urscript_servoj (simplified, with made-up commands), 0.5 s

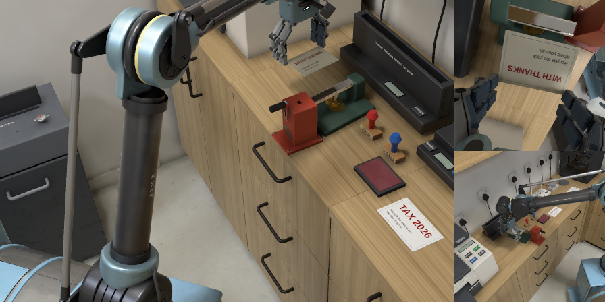R joints -78 23 102 0 90 115, 402 709 927, -1 0 -100, -60 -80 1, 104. Camera 784 -616 1911, -30 66 -69, 94 34 -8
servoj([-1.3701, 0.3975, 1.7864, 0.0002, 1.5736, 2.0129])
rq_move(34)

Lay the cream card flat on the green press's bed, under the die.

servoj([-1.3779, 0.4561, 1.9655, -0.0239, 1.5862, 2.0213])
rq_move(45)
